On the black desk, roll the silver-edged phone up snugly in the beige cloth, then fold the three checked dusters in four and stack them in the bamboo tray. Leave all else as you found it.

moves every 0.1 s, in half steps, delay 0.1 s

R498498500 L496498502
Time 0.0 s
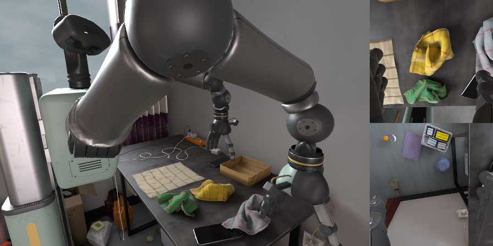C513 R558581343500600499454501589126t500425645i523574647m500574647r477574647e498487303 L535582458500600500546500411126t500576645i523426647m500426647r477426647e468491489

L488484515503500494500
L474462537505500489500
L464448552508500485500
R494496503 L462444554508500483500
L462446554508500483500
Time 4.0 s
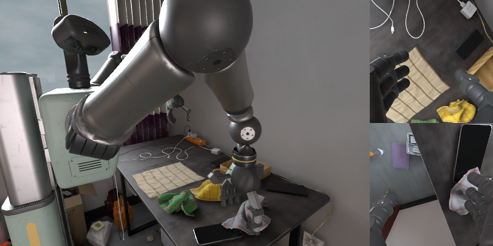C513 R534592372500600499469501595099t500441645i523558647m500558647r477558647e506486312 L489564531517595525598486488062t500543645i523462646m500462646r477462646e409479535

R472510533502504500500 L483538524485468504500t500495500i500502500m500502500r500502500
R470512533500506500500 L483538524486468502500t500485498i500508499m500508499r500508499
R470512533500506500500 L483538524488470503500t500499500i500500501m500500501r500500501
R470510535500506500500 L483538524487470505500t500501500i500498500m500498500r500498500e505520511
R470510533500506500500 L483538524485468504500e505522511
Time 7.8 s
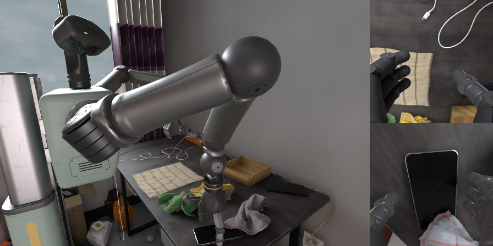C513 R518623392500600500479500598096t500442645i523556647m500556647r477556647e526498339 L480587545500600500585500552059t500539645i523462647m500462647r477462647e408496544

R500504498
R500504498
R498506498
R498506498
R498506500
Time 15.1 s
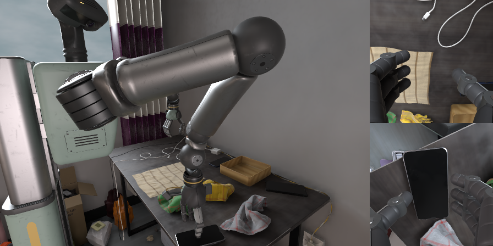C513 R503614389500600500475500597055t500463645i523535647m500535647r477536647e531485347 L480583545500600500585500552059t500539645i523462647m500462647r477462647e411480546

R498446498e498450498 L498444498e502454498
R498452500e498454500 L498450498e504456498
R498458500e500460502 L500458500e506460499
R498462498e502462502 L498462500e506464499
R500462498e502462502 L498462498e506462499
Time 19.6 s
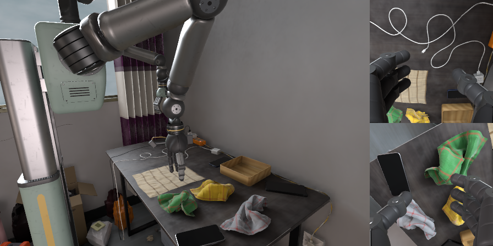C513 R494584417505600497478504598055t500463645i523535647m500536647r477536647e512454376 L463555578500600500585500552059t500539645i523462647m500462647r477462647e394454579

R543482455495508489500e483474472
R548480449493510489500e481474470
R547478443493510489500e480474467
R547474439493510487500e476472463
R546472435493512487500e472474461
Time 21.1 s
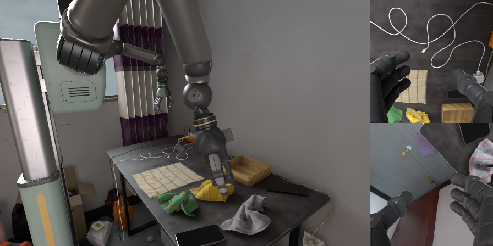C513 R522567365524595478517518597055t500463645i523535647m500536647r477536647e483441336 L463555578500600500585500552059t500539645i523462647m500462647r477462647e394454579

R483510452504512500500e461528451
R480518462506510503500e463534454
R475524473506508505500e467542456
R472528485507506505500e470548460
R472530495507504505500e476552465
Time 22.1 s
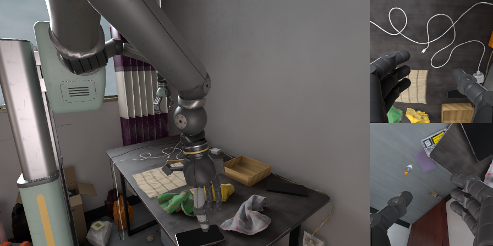C513 R509583357513599490526507596055t500463645i523535647m500536647r477536647e469465316 L463555578500600500585500552059t500539645i523462647m500462647r477462647e394454579

R480534538509490507500e505554494
R481532542509488507500e510550499
R483530544507488507500e516552502
R487526543505486507500e519544508
R491522543506484505500e523536511
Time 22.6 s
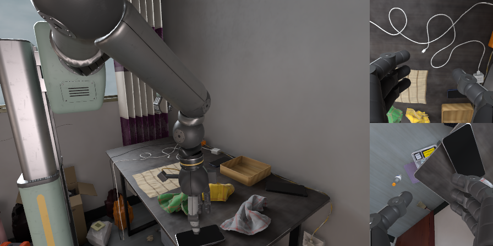C513 R505592368506600498515501599055t500463645i523535647m500536647r477536647e471479317 L463555578500600500585500552059t500539645i523462647m500462647r477462647e394454579

R489520541506484505500e522532515
R492516539504482504500
R496512536504482504500
R498510534502482502500
R499508530500484502500e526522517
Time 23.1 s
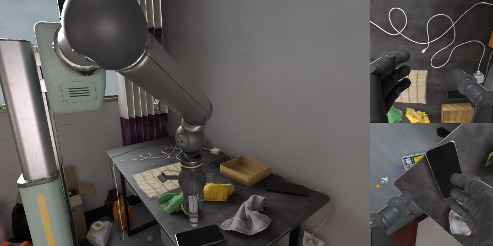C513 R503598379501600503499497600055t500463645i523535647m500536647r477536647e477486320 L463555578500600500585500552059t500539645i523462647m500462647r477462647e394454579

R499506526500484502500e528514517
R503504523500484500500e528506517
R504504519500486500500e526504519
R504500517498486500500e526502519
R503500512498488500500e522500517
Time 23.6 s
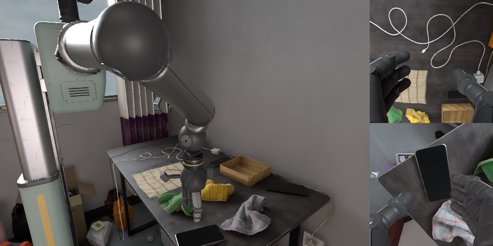C513 R504600385500600503484497599055t500463645i523535647m500536647r477536647e484488325 L463555578500600500585500552059t500539645i523462647m500462647r477462647e394454579

R503500510498490500500
R503500508498490500500
R503498506498492500500
R502498504498494500500
R502498502
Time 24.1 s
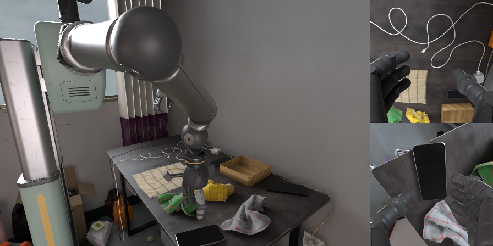C513 R505600388500600501475499597055t500463645i523535647m500536647r477536647e487489328 L463555578500600500585500552059t500539645i523462647m500462647r477462647e394454579

R502498502500496500500e509496507
Re509496509
hold
hold
R498498500500500498500
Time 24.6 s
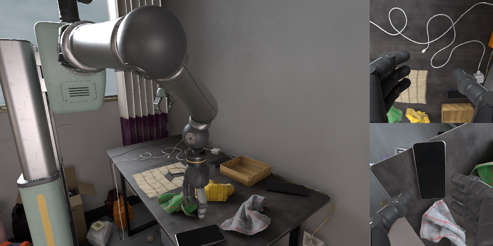C513 R506600388499600500473500596055t500463645i523535647m500536647r477536647e488488328 L463555578500600500585500552059t500539645i523462647m500462647r477462647e394454579

hold
R498500500t500499500i500502500m500501500r500501500
R496514500t500495500i500505500m500505500r500505500
R496528500t500492500i500508500m500508500r500508500
R498536498t500489500i500511500m500511500r500511500
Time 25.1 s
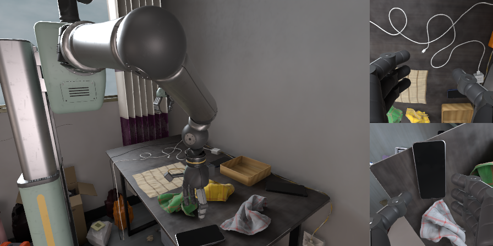C513 R505602388500600500473500596059t500461645i523538647m500538647r477538647e489489329 L463555578500600500585500552059t500539645i523462647m500462647r477462647e394454579

R498536500t500488500i500512500m500511500r500511500
R498536500t500487500i500512500m500512500r500512500
R498534500t500490500i500509500m500509500r500509500
R498522500
hold
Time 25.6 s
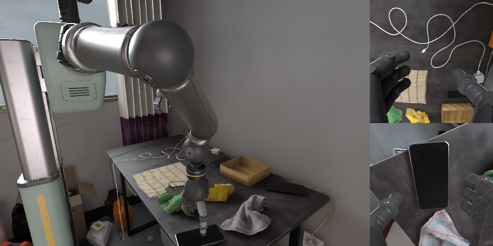C513 R505612388500600500473500596090t500446645i523553647m500553647r477553647e491493332 L463555578500600500585500552059t500539645i523462647m500462647r477462647e394454579

hold
R498498500
R498500500t500501500i500499500m500499500r500499500
R498516500
R498534502
R498544502i500499500
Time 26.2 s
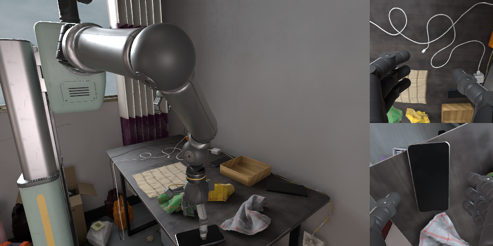C513 R505615388500600500473500596091t500445645i523554647m500554647r477554647e493494334 L462555578500600500585500552059t500539645i523462647m500462647r477462647e394454579

R498542502
R498532502
R498518500
R496512498e511502513
R498510500e511502513
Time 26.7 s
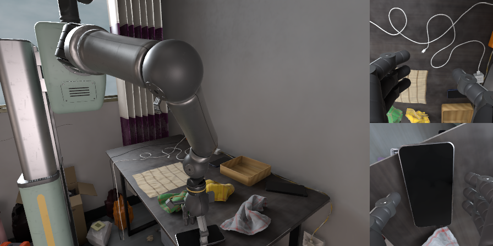C513 R505624388500600500473500596091t500445645i523553647m500554647r477554647e495498337 L463555578500600500585500552059t500539645i523462647m500462647r477462647e394454579

R500506500e505506509
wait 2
R498498500
hold
R498500500
R498502500
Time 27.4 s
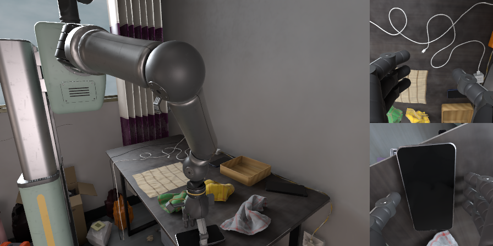C513 R505625388500600500473500596091t500445645i523553647m500554647r477554647e495498338 L463555578500600500585500552059t500539645i523462647m500462647r477462647e394454579

R498504500
R498504500
R498504500
R498504500
R498504498498500500500
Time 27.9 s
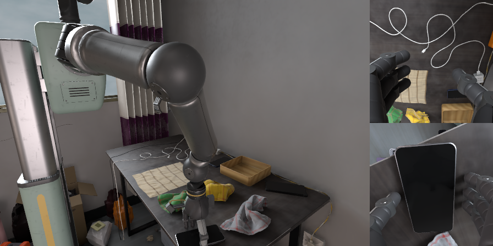C513 R505626389500600501473500596090t500445645i523553647m500553647r477553647e496499338 L463555578500600500585500552059t500539645i523462647m500462647r477462647e394454579

Ri500499500
Rt500504500i500495500m500496500r500496500
Rt500508500i500492500m500493500r500493500
Rt500511500i500489500m500489500r500489500
R498502498t500511500i500488500m500488500r500488500
Ri500488500m500488500r500488500
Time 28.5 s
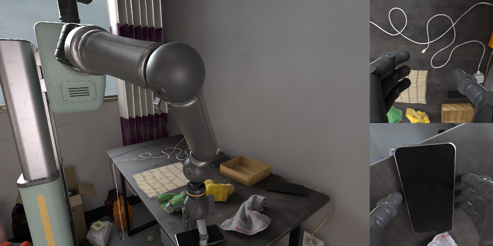C513 R505626389500600500473500596079t500451645i523546647m500548647r477548647e496499338 L462555578500600500585500552059t500539645i523462647m500462647r477462647e394454579

R498504498t500495500i500489500m500488500r500488500
Rt500496500i500499500m500501500r500501500
Rt500502500i500499500m500501500r500501500
Rt500508500i500498500m500499500r500499500
Rt500512500i500493500m500494500r500494500
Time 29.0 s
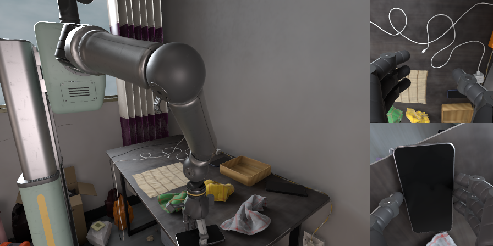C513 R505626389500600500473500596073t500451645i523541646m500541647r477541647e496499338 L462555578500600500585500552059t500539645i523462647m500462647r477462647e394454579

Ri500492500
Rm500493500r500493500
Rt500510499i500492499
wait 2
R498496498
R498494496
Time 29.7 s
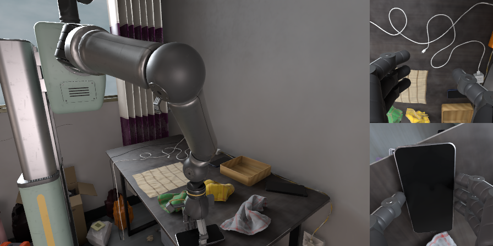C513 R505626389500600500473500596069t500453645i523540646m500540647r477540647e496499338 L463555578500600500585500552059t500539645i523462647m500462647r477462647e394454579

R498490498
R498486498
R498486500
R498486500
hold
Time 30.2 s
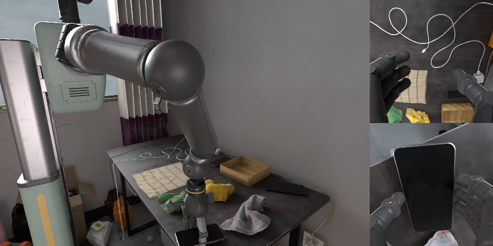C513 R505623388500600500473500596069t500453645i523540646m500540647r477540647e495497337 L463555578500600500585500552059t500539645i523462647m500462647r477462647e394454579

hold
hold
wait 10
R500490502 L498500500
R500484504500498500500 L498502500e504512502
R500478504 L498504498e501520506
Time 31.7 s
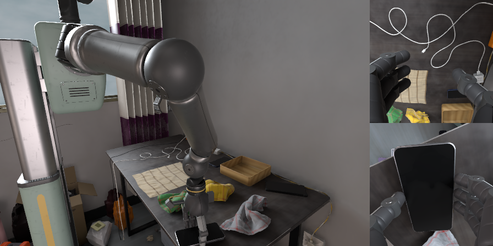C513 R505622389500600500473500596069t500453645i523540646m500540647r477540647e495497337 L463555578500600500585500552059t500539645i523462647m500462647r477462647e394455580

R499474506500496500500 L498504498
R499468510 L496506498
R499462512500494500500 L498508496
R500462518500490500500 L499512494
R499468526500486500500 L501514494
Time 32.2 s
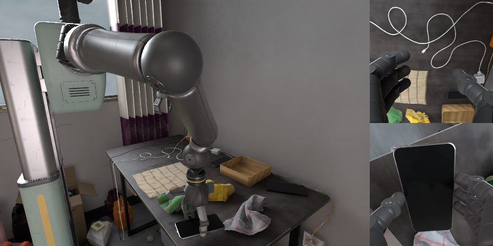C513 R506614391500600500468500595069t500453645i523540646m500540647r477540647e495494336 L463557577500600500585500552059t500539645i523462647m500462647r477462647e395457580

R500480532500480500500 L501516492
R500488536500476500500 L503514492e508518503
R499492540500474500500 L503514490e506522505
R497492544500472500500 L501514490e508518503
R497494546500472498500 L501512490
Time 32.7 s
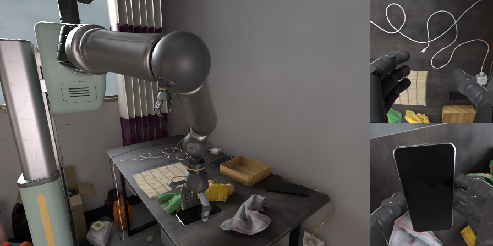C513 R506610401500600500449500586069t500453645i523540646m500540647r477540647e500495343 L464562575500600500585500552059t500539645i523462647m500462647r477462647e396461581

R495494548500474498500 L503510488
R494494552500474500500e531504548 L504512486
R496494552500474500500e531502550 L503512488
R494494554500472500500e528504552 L503512488
R492496553500474500500e526506553 L504512486
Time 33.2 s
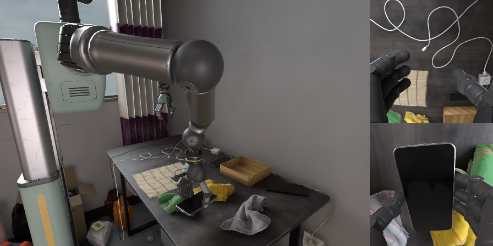C513 R505609415500600500429500570069t500453645i523540646m500540647r477540647e507496355 L465565572500600500585500552059t500539645i523462647m500462647r477462647e399463581

R492496555500474500500 L504510486
R490496553500474500500 L506510487
R490494555502472500500 L506512487
R488496553502472500500 L504514486
R486498553500474498500 L504514486
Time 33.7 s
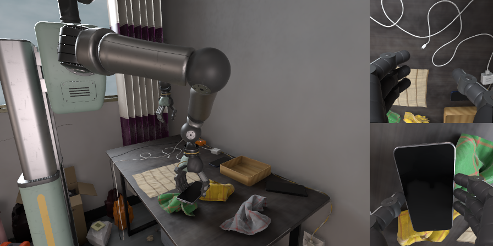C513 R503609430500600500413500549069t500453645i523540646m500540647r477540647e513498370 L467569569500600500585500552059t500539645i523462647m500462647r477462647e402464580

R484498551500474498500 L504512486
R484498549500474500500 L504512486
R484498549500474500500e511498560 L504514484
R482498552500472500500 L506516485
R482498552500472500500 L506516487
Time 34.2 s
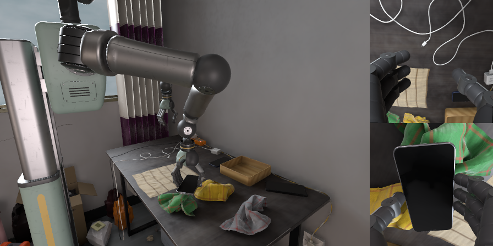C513 R498609446500600500403500523069t500453645i523540646m500540647r477540647e516499386 L469574565500600500585500552059t500539645i523462647m500462647r477462647e406467579

R482500554502474500500 L506514485
R482502554502474498500 L504514484
R480502552500474498500 L504514484
R480502552500474500500 L506516483
R478502554500472500500 L506518483
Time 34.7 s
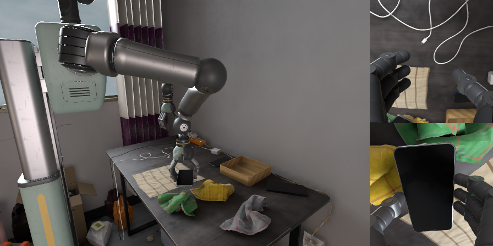C513 R494610460500600500400500501069t500453645i523540646m500540647r477540647e515501402 L471578561500600500585500552059t500539645i523462647m500462647r477462647e410469578

R478504554500472500500 L506516483
R478504552500474500500 L506516483
R476504552502474500500 L506516483
R474504549502474500500e483502562 L506516483
R474506549500474498500 L506516481
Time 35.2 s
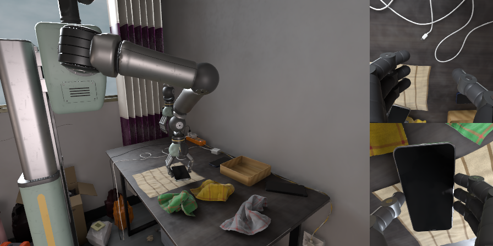C513 R488612475500600500403500475069t500453645i523540646m500540647r477540647e512503418 L473583557500600500585500552059t500539645i523462647m500462647r477462647e414472577

R474508553500476498500 L508518481
R472510551502478500500 L508518481
R475512547502482500500 L506518481
R475516541500486500500 L506516481
R478518538500488500500 L506512483
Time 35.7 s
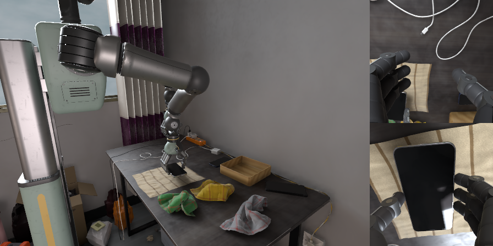C513 R481615489500600500410500456069t500453645i523540646m500540647r477540647e505506433 L475589553500600500585500552059t500539645i523462647m500462647r477462647e419475575

R482516530502490500500 L504512484
R485512524502492500500 L504510486
R488512519500494500500t500510499i500493500m500493499r500494499 L503506488
R490510513500496500500t500509499i500494500m500493499r500493499 L503504492
R493506507t500501501i500500501m500499500r500499500 L501502494
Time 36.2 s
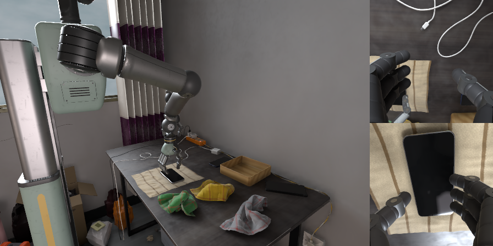C513 R477620497500600500414500449052t500463644i523532646m500533646r477533646e500508440 L477592550500600500585500552059t500539645i523462647m500462647r477462647e421477573

R498500502t500500501 L500500496
Rt500499501
hold
Rt500497501i500507501m500504501r500507501
Rt500487504i500524502m500514503r500525502
R498500498t500473504i500546497m500524503r500551494
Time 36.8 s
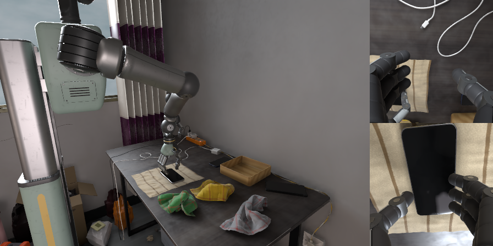C513 R477620498500600500414500448053t500464645i523536647m500535647r477536647e499509440 L477592549500600500585500552059t500539645i523462647m500462647r477462647e421478573

Rt500465500i500557486m500534500r500552489
Ri500541485m500525498r500545482
Rt500482496i500527484m500517497r500522488
Rt500491497i500514490m500509498r500512491
Rr500505495
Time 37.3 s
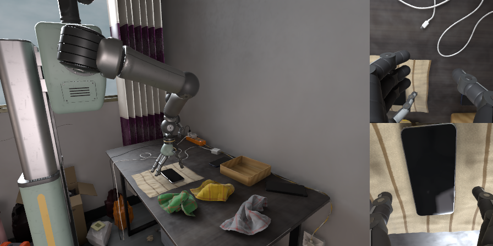C513 R477621498500600500414500448124t500429647i523597634m500570648r477598633e499509440 L477592549500600500585500552059t500539645i523462647m500462647r477462647e421478573

Rt500497498m500502499r500504496
Rt500498499r500503498 Lt500504502i500494501m500497501r500494501
Lt500514503i500477501m500487502r500477501
Rr500504496 Lt500525503i500456495m500475502r500456495
Rr500504497 Lt500528500i500450487m500470499r500450487
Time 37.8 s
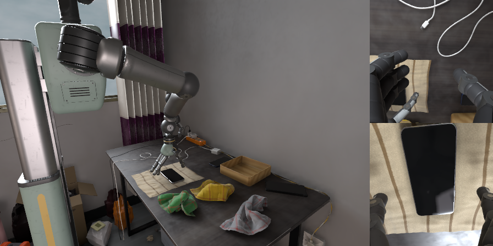C513 R477621498500600500414500448126t500425645i523603629m500574646r477599632e499509440 L477592549500600500585500552074t500546647i523449648m500455648r477449648e421478573

Lt500525498i500460483m500476498r500460483
Lt500517497
Li500487491r500487491
Lt500504498m500499499
Rt500501500m500499500 Lt500500499
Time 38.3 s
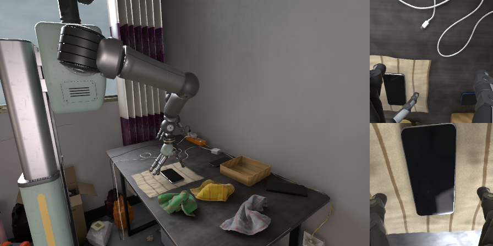C513 R477621498500600500414500448126t500424645i523603629m500574646r477602629e499509440 L477592549500600500585500552126t500575645i523399631m500426647r477399631e421478573

R502494496500498500500t500505500m500495500 L498498496500502500500t500496500m500504500
R504490496500494500500t500508500m500492500 L501500494500506500500t500493500m500507500
R507484495500490500500t500510500m500490500 L501502492500512500500t500490500m500510500
R509478493500486500500t500511500m500490500 L501502492500516500500t500489500m500511500
R515470492500482500500t500509500m500490500 L503502490500520500500t500491499m500511499
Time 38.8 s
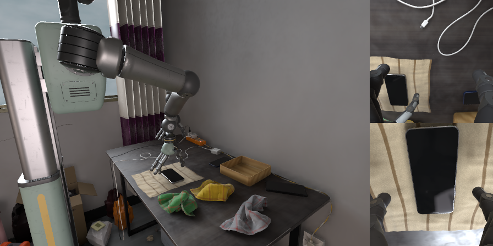C513 R478618497500600500417500444113t500433645i523603629m500564647r477602629e501506439 L478593549500600500588500547114t500567645i523397629m500435647r477397629e422478573

R517466492500480500500t500507500m500489500 L503504488500524500500t500493499m500511499
R519466492500478500500t500506500m500489500 L504506486500526500500t500494500m500511500
R519468492500474500500t500506500m500488500 L506508485500528500500t500494500m500510500
R521474492500472500500t500507500m500488500 L506508485500530500500t500493500m500511500
R521482492500472500500t500508500m500488500 L504508484500530500500t500492500m500512500
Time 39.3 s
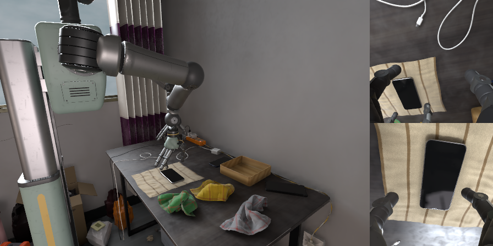C513 R483610496500600500431500427086t500444645i523603629m500548647r477602629e504498437 L479595546500600500597500524087t500557645i523397629m500452647r477397629e426478570

R521490492500472500500t500508500m500488500 L504508486500530500500t500491500m500512500
R521496492500470500500t500509500m500489500 L506508487500530500500t500491500m500512500
R523498493502470502500t500509500m500495500 L506510485498528500500t500491500m500505500e511518491
R521498494502472502500t500509500m500495500 L506510485498526500500t500491500m500505500e509520493
R521500494500470502500t500509500 L506510487498528500500t500491500e513512491
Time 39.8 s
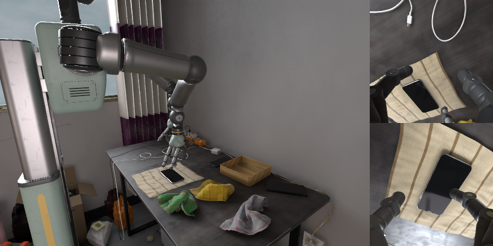C513 R489608494499600500454500411061t500454645i523603629m500534647r477602629e506494435 L481598542499600499600501497062t500546645i523397629m500466647r477397629e428480568

R521500494500470502500t500509500 L506510485498528500500t500491500
R521498494500470502500t500506500m500499500 L504510484498528502500t500490500
R521500494502470502500t500503499i500499501m500494499r500499501 L504510486498528502500t500495499i500501501m500510498r500501501
R521500494502470502500i500499500m500500499r500501500 L506510487498528500500t500499500i500500499m500501500r500500499
R521500492500470502500t500504500m500501500 L506510487498528500500t500498500
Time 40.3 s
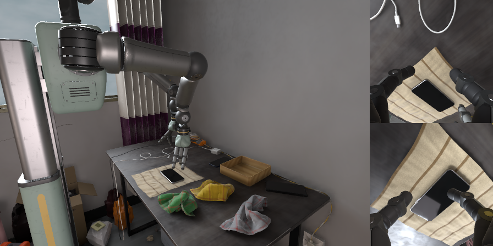C513 R495609494497600500481499402048t500463645i523603629m500529646r477602629e507491435 L482601539498600497595501470045t500535645i523397629m500472646r477397629e432482565

R521500496500470502500t500504500m500498500r500499501 L506510487500528500500t500498500e511520489
R521500496500470502500t500501500i500503498m500501500r500499500 L504512486500528500500i500496497r500496497e511528491
R521502494500470502500t500502500m500501500 L504512484498528502500i500496496r500496496e514516485
R521502496502470502500r500502498 L504512486498528502500
R521502496502470502500 L504512484498528500500i500499499r500499499
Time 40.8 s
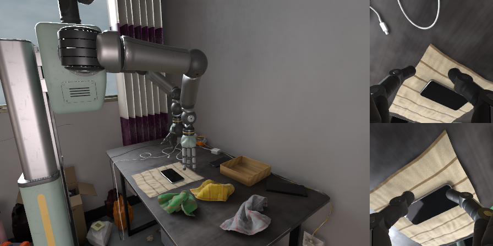C513 R501609493495600498510499401046t500466645i523601630m500530646r477599632e506489437 L484605536496600496584501445046t500533645i523398629m500470647r477398629e436485562

R521502496500470502500 L506514487498528500500
R518502498500470502500e495508506 L506512485498528500500
R520504498502470502500e498518498 L504512486498528502500e512520487
R521504496502472502500e498520496 L505512489498526500500e511524489
R518504498500474502500e496520502 L504512486500524500500e514518481
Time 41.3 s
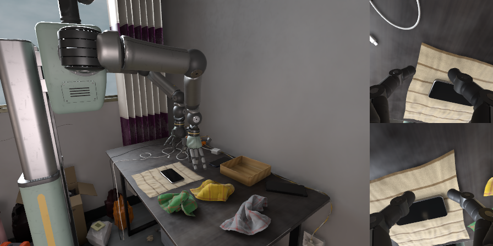C513 R507610492493600497538500408046t500467645i523603629m500531646r477601631e506491437 L486609532494600495566501425046t500533645i523397629m500470647r477397629e439489559

R514506498500476500500e493520505 L503510488500522500500e516510484
R510504499500480500500e493516505 L503508490498518500500
R508502497500486500500 L501506492498514500500
R504502496500490502500 L499504494500510500500
R504500498500494500500 L498502496
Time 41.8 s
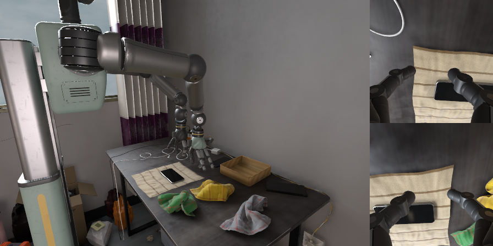C513 R511612492493600495555500416046t500467645i523603629m500531646r477601631e505494438 L487612530493600495552500415046t500533645i523397629m500470647r477397629e441490556

L498500498500502500500
hold
hold
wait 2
R498498496 L498496498
hold
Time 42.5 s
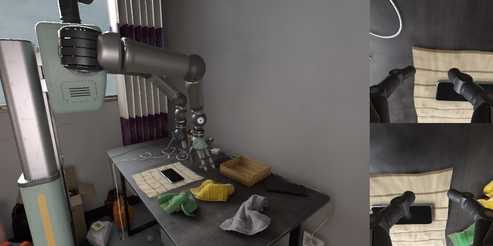C513 R511612492493600495556500417046t500467645i523603629m500531646r477601631e505494438 L487612530493600495550500414046t500533645i523397629m500470647r477397629e441490556

hold
R498504498500498500500 L498504498
R498510498 L498510498
R498516500502498500500 L498518498
R500522500502496500500e492528503 L498524498
